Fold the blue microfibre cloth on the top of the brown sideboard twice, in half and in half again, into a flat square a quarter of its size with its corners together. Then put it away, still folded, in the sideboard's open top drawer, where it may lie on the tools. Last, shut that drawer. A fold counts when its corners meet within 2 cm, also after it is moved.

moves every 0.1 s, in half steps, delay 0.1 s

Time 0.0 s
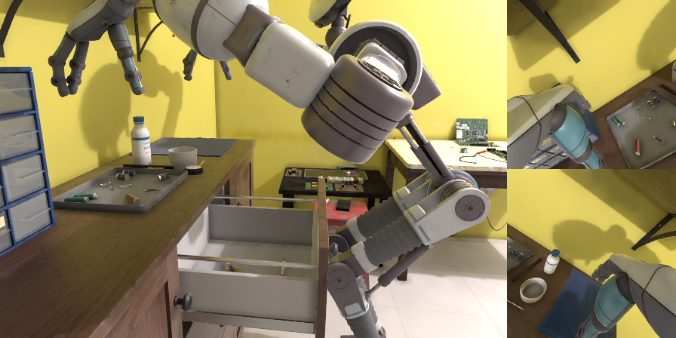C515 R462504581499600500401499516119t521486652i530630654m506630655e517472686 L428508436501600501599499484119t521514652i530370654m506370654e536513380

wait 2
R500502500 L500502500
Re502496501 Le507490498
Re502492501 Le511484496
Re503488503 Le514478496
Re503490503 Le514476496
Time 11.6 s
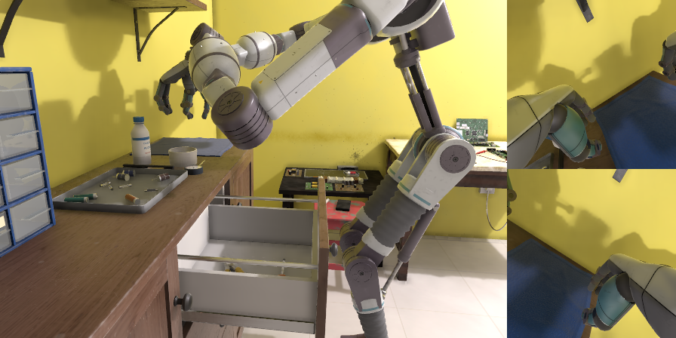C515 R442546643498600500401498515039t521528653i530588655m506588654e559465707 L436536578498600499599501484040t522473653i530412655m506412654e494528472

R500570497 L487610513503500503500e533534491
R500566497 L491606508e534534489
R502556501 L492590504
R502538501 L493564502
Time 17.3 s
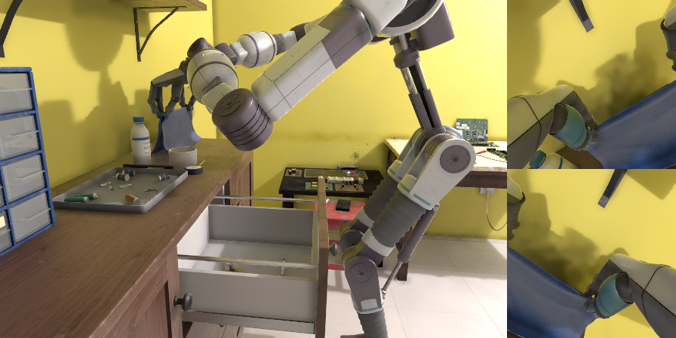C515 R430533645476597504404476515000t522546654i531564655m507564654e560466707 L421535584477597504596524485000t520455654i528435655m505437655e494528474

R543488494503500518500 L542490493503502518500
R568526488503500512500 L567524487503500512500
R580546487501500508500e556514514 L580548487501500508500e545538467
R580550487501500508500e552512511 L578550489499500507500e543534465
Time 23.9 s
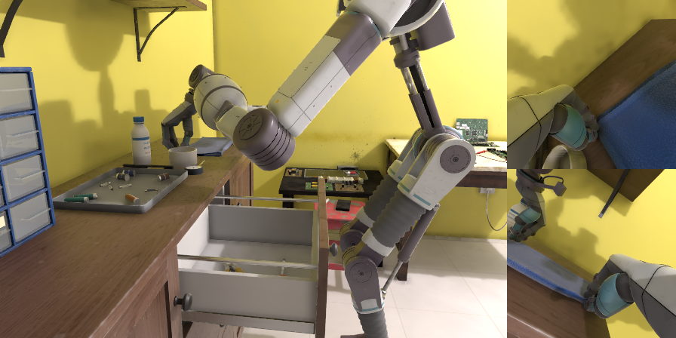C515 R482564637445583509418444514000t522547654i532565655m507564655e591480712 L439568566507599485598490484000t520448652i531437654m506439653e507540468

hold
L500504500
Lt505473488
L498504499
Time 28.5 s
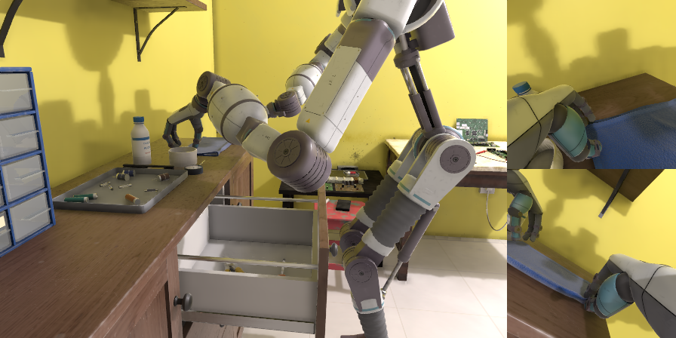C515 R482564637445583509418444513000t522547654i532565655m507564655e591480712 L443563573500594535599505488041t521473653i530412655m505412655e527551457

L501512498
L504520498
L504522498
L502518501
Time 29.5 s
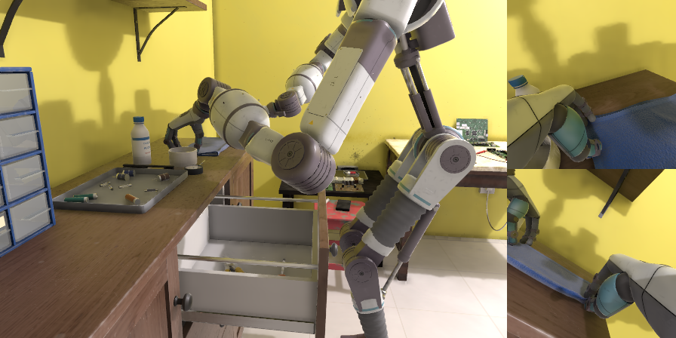C515 R482564637445583509418444514000t522547654i532565655m507564655e591480712 L443567573500594535599505488040t522472653i530412655m506412654e529552456

L503504500t499496500i500505500m500504500
L506504499i500505500
L506504499t500496500i500505500m500504500
L506504499t500496500i500505500m500504500
L507504501t500496500i500505500m500504500
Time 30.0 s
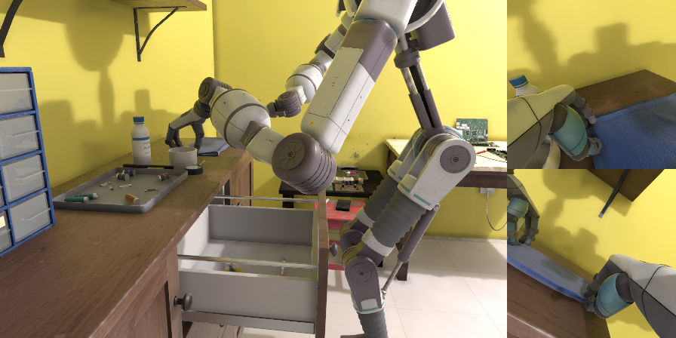C515 R482564637445583509418444514000t522547654i532565655m507564655e591480712 L444567573500594535599505488033t522469653i530417655m506415654e529552456

L507504501t500496500i500506500m499504500
L507504501t500496500i500506500m499504500
L507504498t500497500i500506500m500504500
L507504498t500496500i500506499m500504500
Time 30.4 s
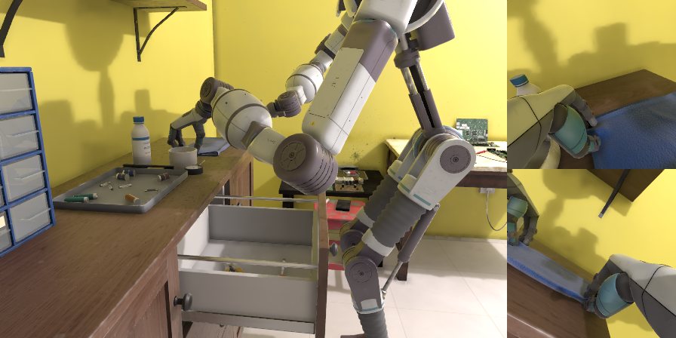C515 R482564637445583509418444514000t522547654i532565655m507564655e591480712 L446567573500594535599505488021t522464653i530425655m506420654e530552456

L507504498t499497500i500506499m500504500
L507506501t499497500i500505500m500504500
L508504499t499497500i500504500m500504500
L508504499t499497500i500505500m500504500
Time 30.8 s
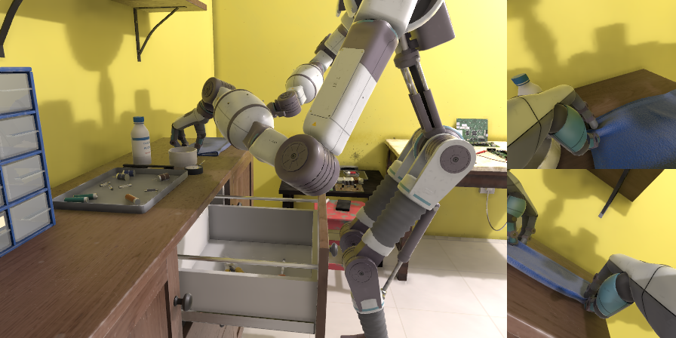C515 R482564637445583509418444514000t522547654i532565655m507564655e591480712 L447567573499594535599505488011t522459653i530431655m506425654e531553455

L507506498t500496501i500506500m500504501
L506506499t500495500i500507499m500504500
L506506499t500494499m500505500
L506506499t499497499i499504499m500505500
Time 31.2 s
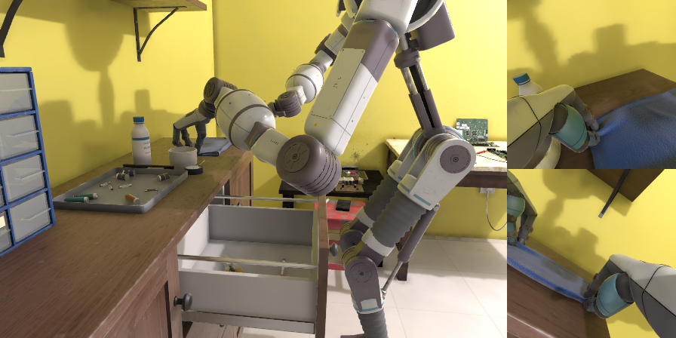C515 R482564637445583509418444514000t522547654i532565655m507564655e591480712 L448567573499594535599505488006t522457654i530434656m506429655e532553455

Lt499496499i499504499m500501500
Lt501485496i499512496m500503498
Lt502473490i499520492m501507496
Lt504464486i498525489m501510495
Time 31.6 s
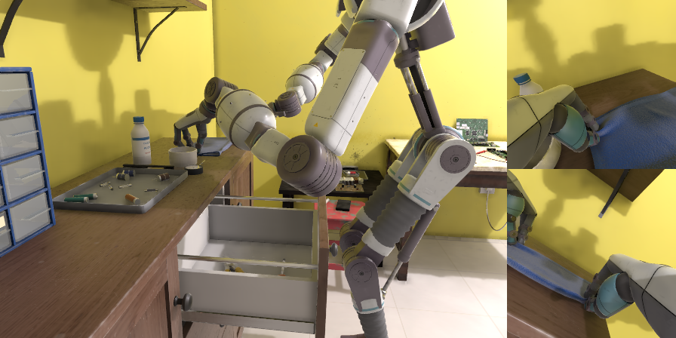C515 R482564637445583509418444514000t522547654i532565655m507564655e591480712 L449567573499594534599505488004t522457654i530435656m506431654e532553455

hold
Lt503466486
Lt504466486m500509496
L500502500498500499500
L502492501494500501500
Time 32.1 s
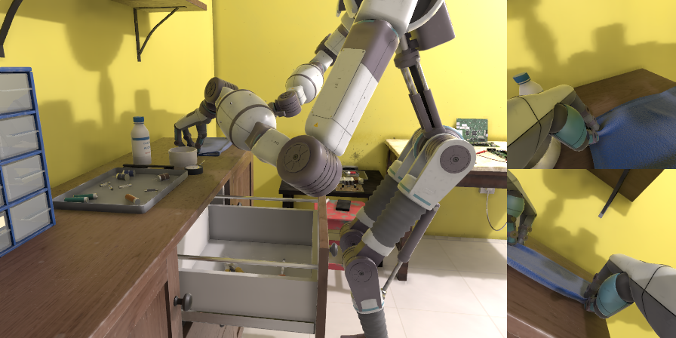C515 R482564637445583509418444514000t522547654i532565655m507564655e591480712 L449567573500594534599505488000t521455654i531436655m506434653e532553455

L506482502489500501500
L507472503486500502500
L507468503484500500500
L509468505483500502500
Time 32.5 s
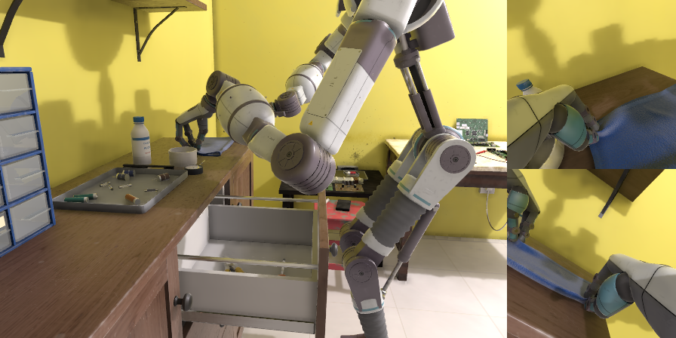C515 R482564637445583509418444514000t522547654i532565655m507564655e591480712 L450563573499596527599505487000t521455654i531436655m506434653e529552457

L508468506483500502500
L507470503486500502500
L507474503487500500500
L506484502492500501500
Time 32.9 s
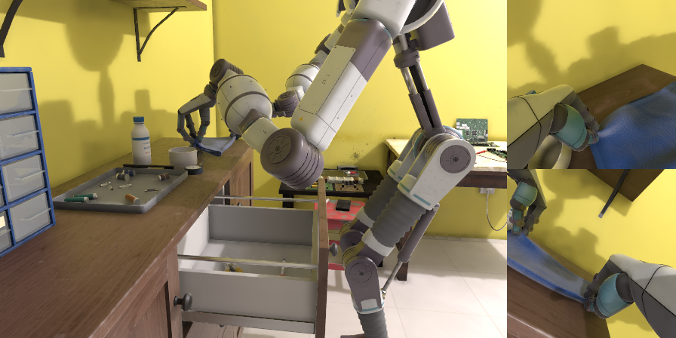C515 R482564637445583509418444514000t522547654i532565655m507564655e591480712 L451557573498599517599505487000t521455654i531436655m506434653e523550462

hold
hold
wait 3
L497502500
hold
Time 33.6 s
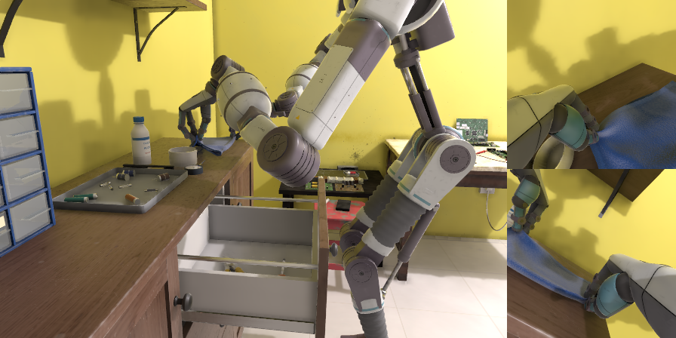C515 R482564637445583509418444514000t522547654i532565655m507564655e591480712 L452555573497599514599505487000t521455654i531436655m506434653e521549464

hold
hold
hold
L497510497506500499500
L495520496511500499500e518504478
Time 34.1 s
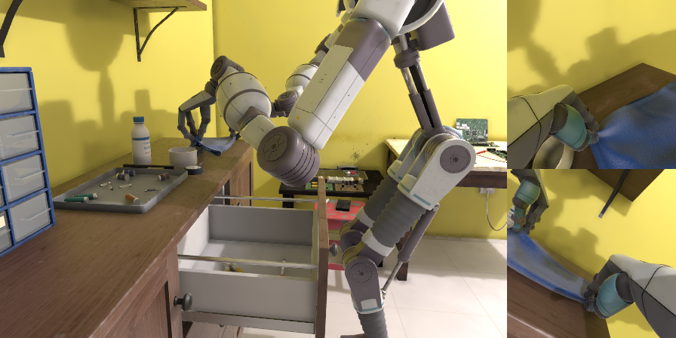C515 R482564637445583509418444514000t522547654i532565655m507564655e591480712 L451556573497599515599505487000t521455654i531436655m506434653e521549464

L494528495514500498500
L494528495515500497500
L494530495515500497500
L491526495517500498500
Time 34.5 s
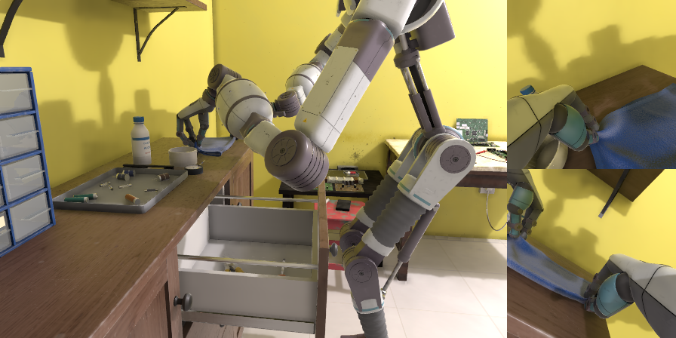C515 R482564637445583509418444514000t522547654i532565655m507564655e591480712 L450561573499597524599504488000t521455654i531436655m506434653e526551460

L493526497514502498500
L494522495513500500500
L495514496508500499500
hold
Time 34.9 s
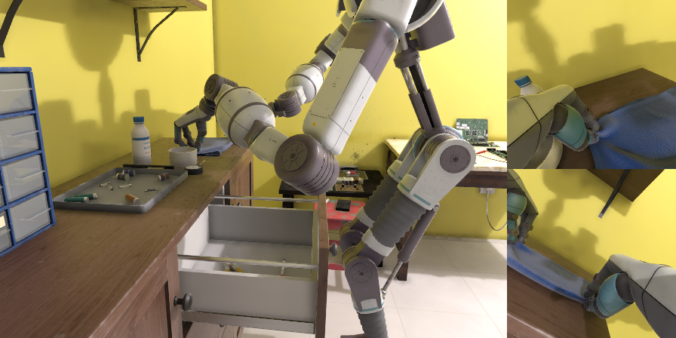C515 R482564637445583509418444513000t522547654i532565655m507564655e591480712 L449566572500594534599504488000t521455654i531436655m506434653e531553456

hold
hold
L500502500t504470488i498520491m501505497
L497502500t502489495i499502498m500493500
L494504501t502512499i501482499m500486500
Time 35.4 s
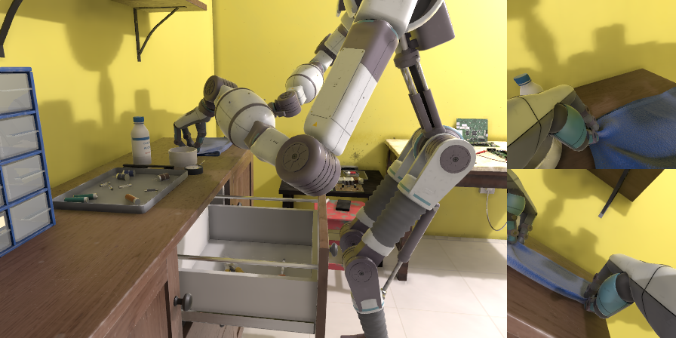C515 R482564637445583509418444514000t522547654i532565655m507564655e591480712 L449566572501594534599504488000t520455654i529435655m506434653e532553455

L492504501t503521500i503477500m500480501
L492504501t502523501i501479499m500481501
L493502502t500515500i500488499m500488501
L494500501t500508500i500496500m500493501
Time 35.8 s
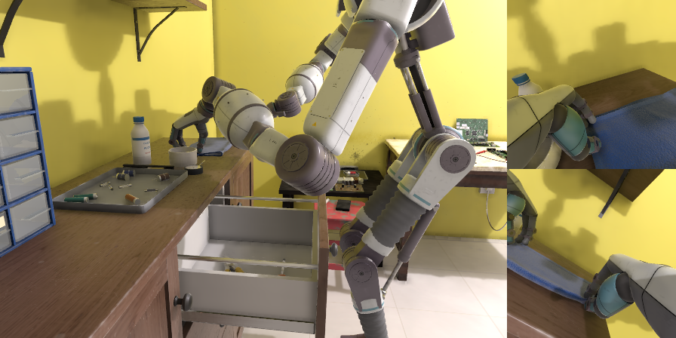C515 R482564637445583509418444514000t522547654i532565655m507564655e591480712 L447567573501594534599504488037t522471653i530413655m506414654e531553456

L494500501t500505500m500496501
L493502499
L493502502t499500500i500501500
L493500502t500491499i500505499m500502499
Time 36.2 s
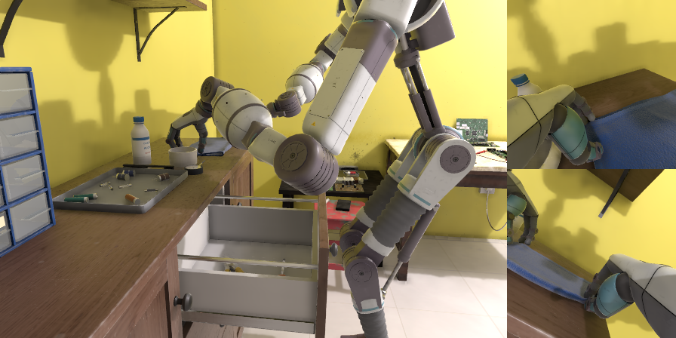C515 R482564637445583509418444514000t522547654i532565655m507564655e591480712 L446567573501594534599504487049t522478653i530409655m506407655e530552456

L493500502t500482498i500509498m500506499
L492502501t501475496i500513497m500508498
L493502502t501482497m500507499
L494502501t500494499i500504499
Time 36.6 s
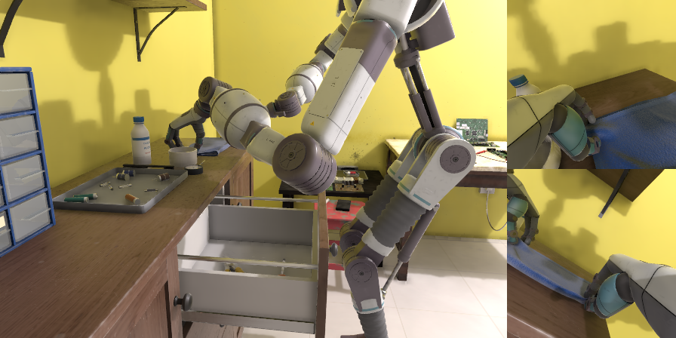C515 R482564637445583509418444514000t522547654i532565655m507564655e591480712 L444567573501594534599504487026t522462651i530419653m506412653e530552457

L494502501t499503501i500500501m500503500
L494502501t499506502i500498502m500501501
L496502502t499506502
Lm500501501
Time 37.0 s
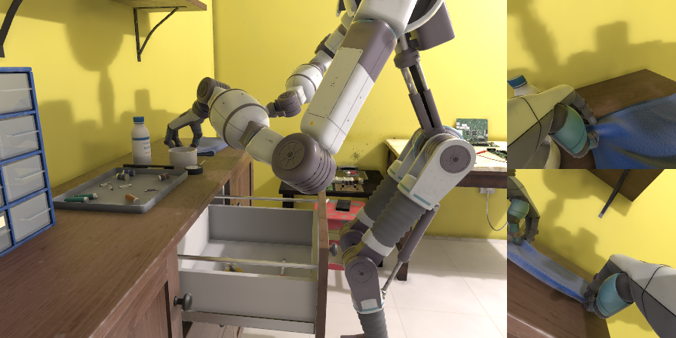C515 R482564637445583509418444514000t522547654i532565656m507564655e591480712 L443567573501594534599504487019t522458651i530422653m506417653e529552457

Lt499503501
L500502500t500503501
Li500499500
Lt500503501
hold
L500496500t499503501i500499501
L497482500
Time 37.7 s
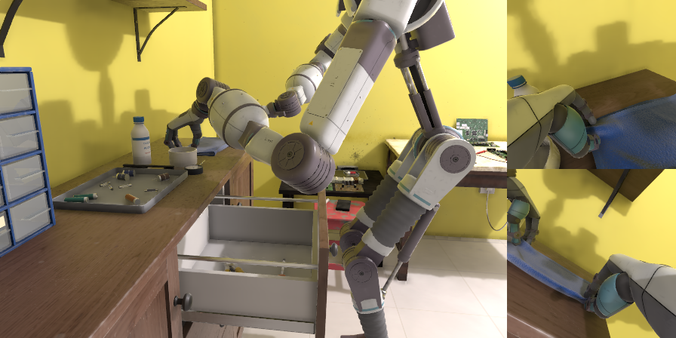C515 R482564637445583509418444514000t522547654i532565655m507564655e591480712 L443567573501594534599504487023t522463652i530420654m506418654e529552457

L493470505497500500500
L491468508493502497500i500501500
L490476515485506493500t500502500i500498500
L492488519478510490500t500505500i500495500m500496500
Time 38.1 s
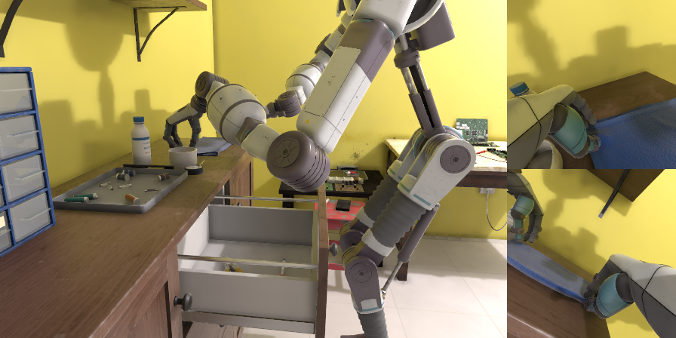C515 R482564637445583509418444514000t522547654i532565655m507564655e591480712 L442563574502595532599503487026t522465653i530419655m506418654e525551459

L493496525473512489500t500508500i500491500m500493500
L493500525473512489500t500507500m500493500
L494500523473512489500
L494500523474510487500t500502500
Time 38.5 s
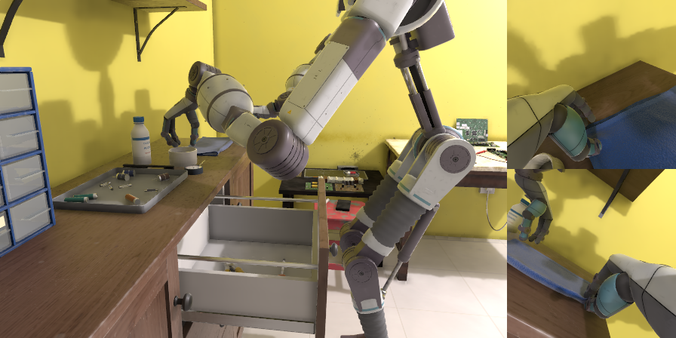C515 R482564637445583509418444514000t522547654i532565655m507564655e591480712 L441562578511598515598493480041t521472653i530411655m506411654e514545468

L492500522476510488500
L495500519479508491500
L497498510487506494500
L499498504
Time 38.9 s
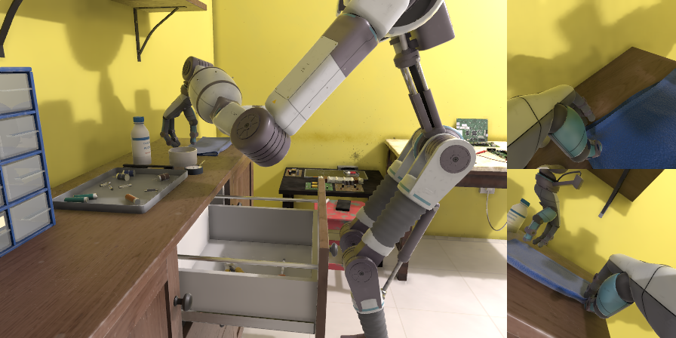C515 R482565637445583509418444514000t522547654i532565655m507564655e591480712 L440562581519598497595481475044t521474653i530410655m506410654e505540478

hold
hold
L500506500500500497500
L500514500498500493500
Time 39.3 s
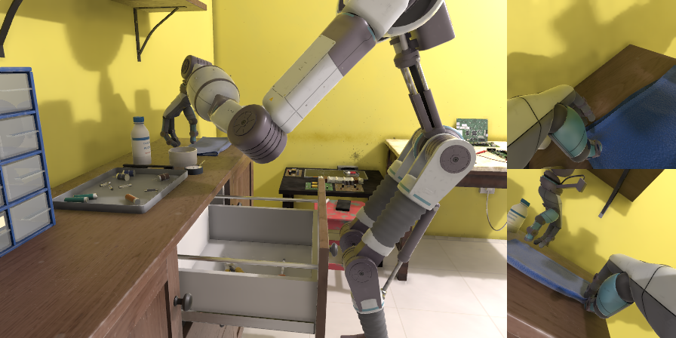C515 R482564637445583509418444514000t522547654i532565655m507564655e591480712 L440561582520598495594480474044t521474653i530410655m506410654e503539479

L500518500498500490500
L500518500498500490500
L500516500
L500512500
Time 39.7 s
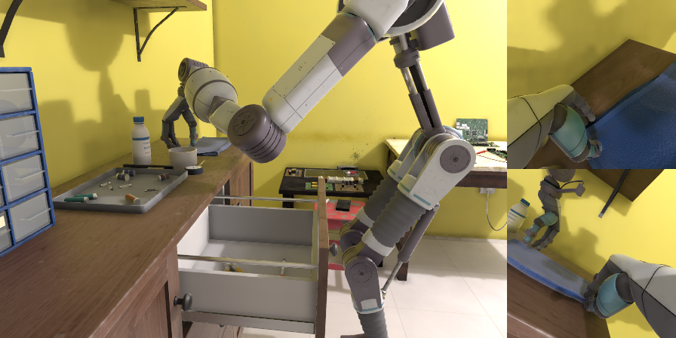C515 R482564637445583509418444514000t522547654i532565655m507564655e591480712 L440564582525596493593474475044t521474653i530410655m506410654e503539481

L500508500
L500506500
L500506500498500499500i500499500
hold
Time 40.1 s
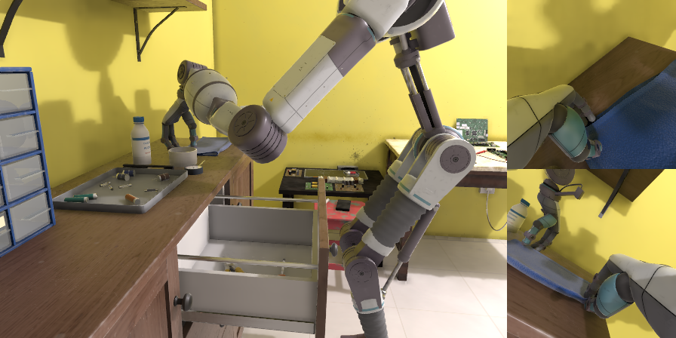C515 R482564637445583509418444514000t522547654i532565655m507564655e591480712 L440566582526596493593473475043t521474653i530411655m506410654e504539481

L503506500i500498500
L501508498m500499501
hold
Li500497501
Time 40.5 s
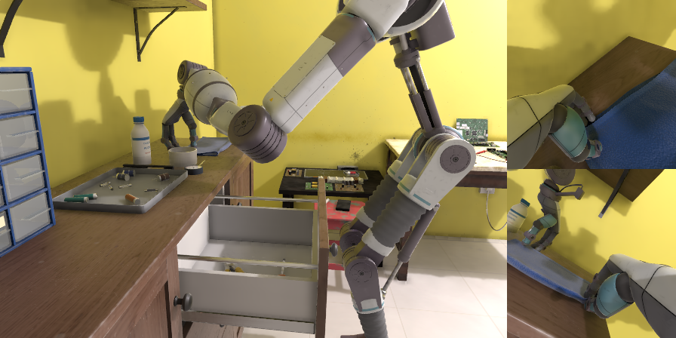C515 R482564637445583509418444514000t522547654i532565655m507564655e591480712 L440566582526596493593473475043t521474653i530411654m506411654e504539481

hold
Lm500498501
hold
Rt503529488i497481492m500493496
R502498501t501507496i498502499m499509500 Li500496500m500498500
R506494499t500481500i500521501m499526501
R508486499t501472500i501531499m500530501
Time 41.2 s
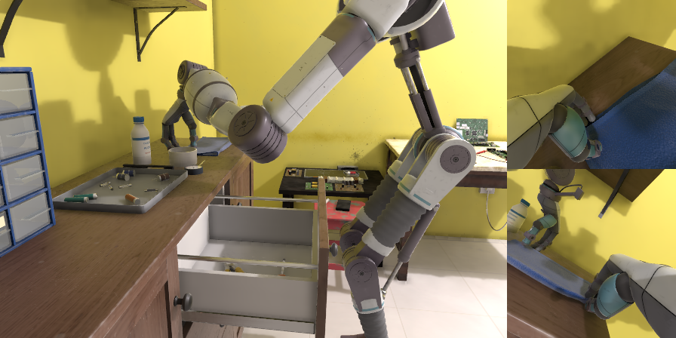C515 R482564637445583509418444514002t520547653i529568656m506570654e592480712 L440566582526596493593473475043t521474653i530411654m506410654e504539481

R512472497t501470500i500528498m500521499 Li500496501
R515458497500498500500t500485499i500515498m500511499 Lm500497501
R507452498501494496500t500495500i500505500 Li500495501
R490456500501488486500
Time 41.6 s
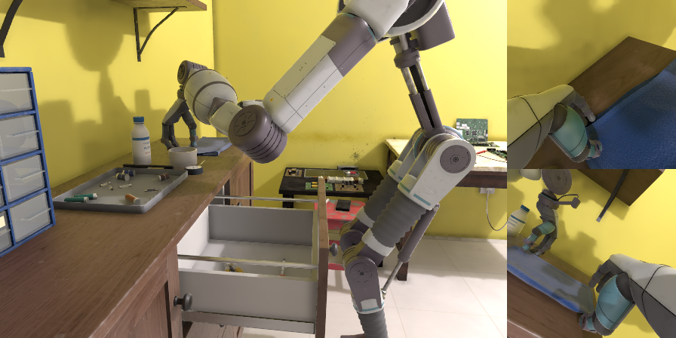C515 R485558636445583509418444513060t521517653i530598654m506597654e595477713 L440566582526596493593473475043t521474653i530411654m506410654e504539481

R471464497502484476500t500501500 L500508500
R460476499503480471500t500501500 Lm499498501
R456484498501476470500
R453486501499476469500
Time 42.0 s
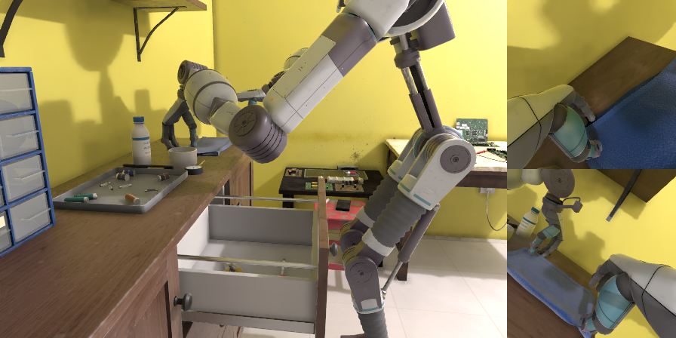C515 R481552636457590505410457504060t521518653i530599655m505598654e596470714 L440566582526596493593473475044t521474653i530410654m506409654e504539481

R452486500499478469500 Li500495501
R451486497501478470500e450478498
R453488495503476471500 Lm500498500
R455490495501472473500
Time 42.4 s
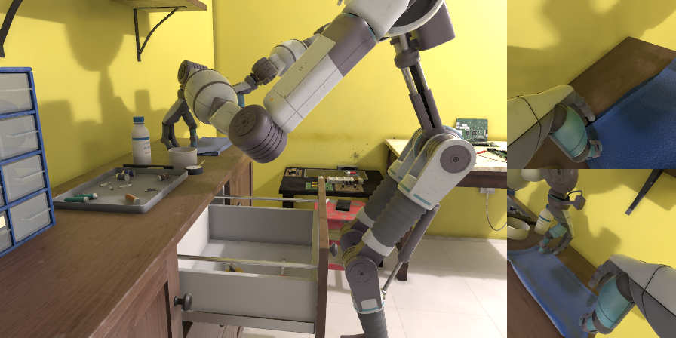C515 R473550635477597501403477488060t521518653i530599655m505598654e589466714 L440566582526596493593473475044t521474653i530410654m505409655e504539481

R459496493502470476500
R465498490501466483500 Lm501498501
R470502486502464488500 Lm501499501
R476506486501462493500
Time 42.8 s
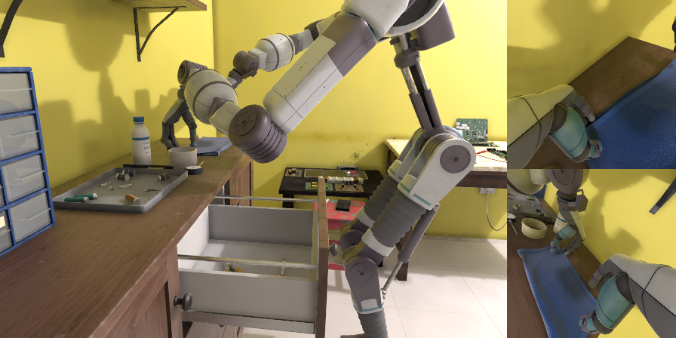C515 R465548634494600499406494467060t521518653i530599655m505598654e577463713 L440566582526596493593473475044t521474653i530410654m506409654e504539481

R478508482500462497500
R480508484500462500500
R483510483500462500500
R481508485500462500500 Li500494501
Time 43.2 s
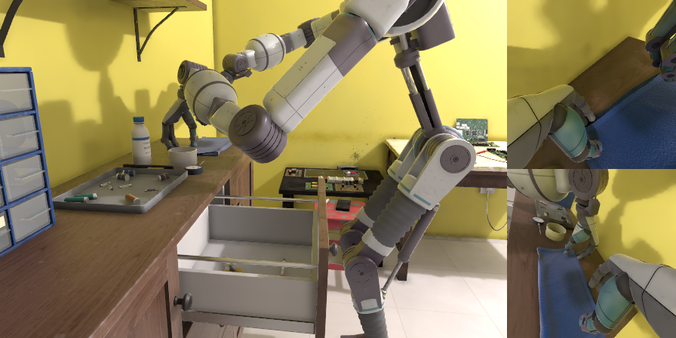C515 R460550630497600499420497440060t521518653i530599655m505598654e569461711 L440566582526596493593473475044t521474653i530410654m506409655e504539481

R480508484500462500500e459500487
R480508484500462500500e456500485
R480510484500462500500e457510483 Lm499499500
R480510484500462500500
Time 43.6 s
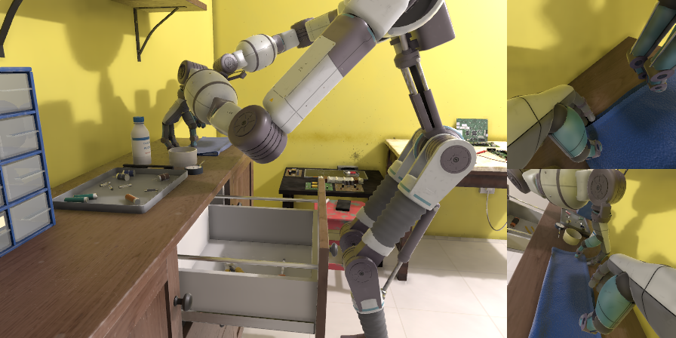C515 R456551626498600498439497421060t521518653i530599655m505598654e561462708 L440566582526596493593473475044t521474653i530410655m506409655e503539481

R483516483501462498500
R483520483501464498500 Li501494501
R486532486500472500500 L501508498
R491542492500482500500
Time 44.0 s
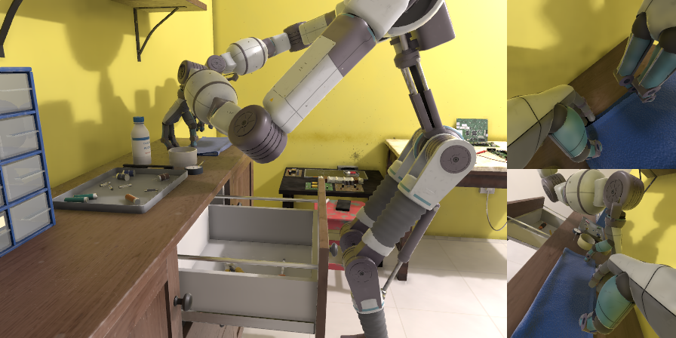C515 R453554623499600498462498407060t521518653i530599655m505598654e552466704 L440566582526596493593473475044t521474653i530410655m505409654e503539481

R497538497
R499520502e491500495 L500508500i500495501m501500500
Re496494499
hold
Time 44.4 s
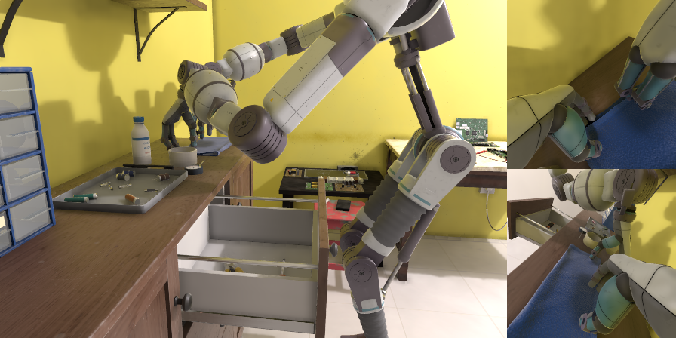C515 R452560622499600498467498406060t521518653i530599655m505598654e549470702 L440566582526596493593473475044t521474653i530410655m506409654e504539481

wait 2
Lm500501500
R497502500 Li500495500
hold
Lm499500501
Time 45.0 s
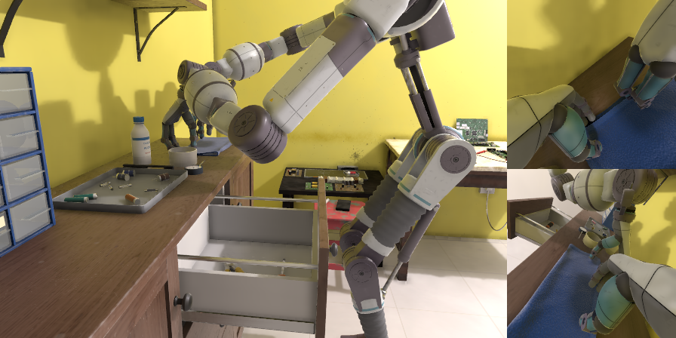C515 R452560622499600498467498406060t521518653i530599655m505598654e549469702 L440566582526596493593473475044t521474653i530410655m506410654e503539481

R499500502
hold
R499502502
R498514499 Lm500499500
R500526500
R500532500
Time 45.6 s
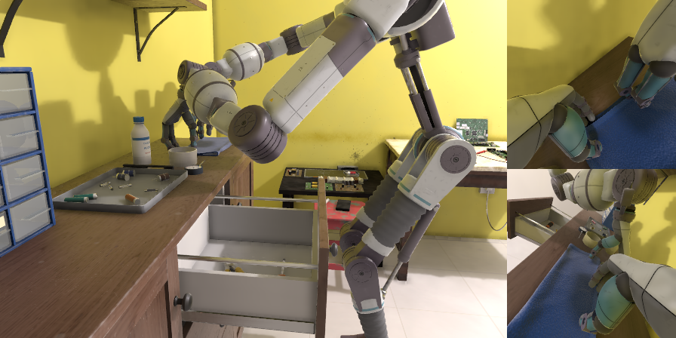C515 R452561622499600498467498406060t521518653i530599655m505598654e548470702 L440566582526596493593473475044t521474653i530409654m505410655e503539481

R500528500
R498520499
Lm500498500
R499506502
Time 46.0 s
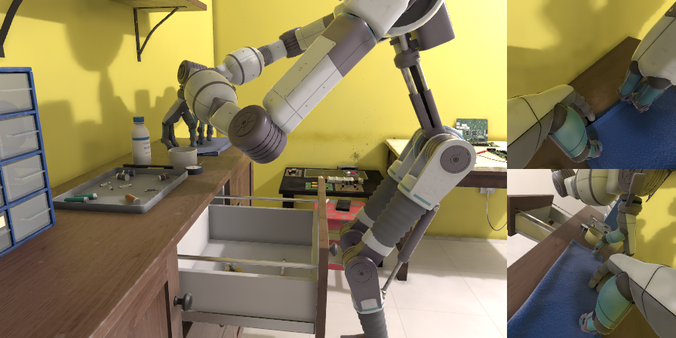C515 R452566622499600498467498406060t521517653i530599655m505598654e548473701 L440566582526596493593473475044t521474653i530409654m505410655e503539481

Li500496501
Ri500499500 L500508500m501499500
hold
Rm501500500
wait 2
R502504504
